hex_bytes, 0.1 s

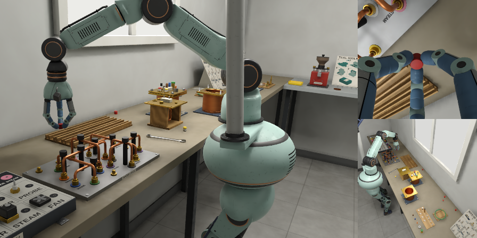R -386 337 1030, 1 100 1, -98 1 20, 12, tips 0 -15 146, 12 7 146, -12 6 146. Base. Camera 1306, 1 28 96, 100 -5 0

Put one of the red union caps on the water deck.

90C7D086B7F37F48FAFFF800800800800800800800800800800800800
